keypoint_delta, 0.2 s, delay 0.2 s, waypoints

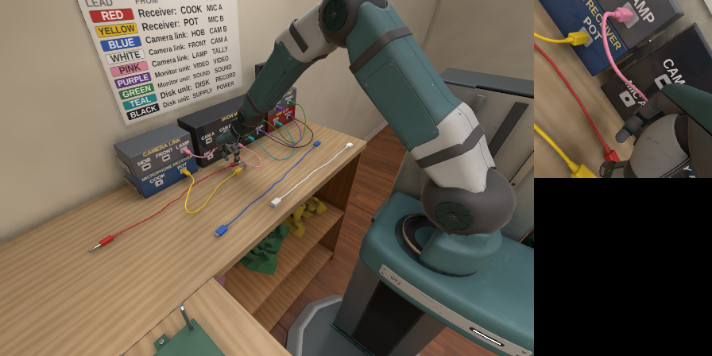R -128 492 734, 9 99 13, -83 0 56, 15, tips 14 26 124, 15 68 125, 6 44 74. Base. Camera 540, 0 62 79, 100 0 0

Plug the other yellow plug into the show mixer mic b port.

R505502497t500500500i500500500m500500500 B500500500
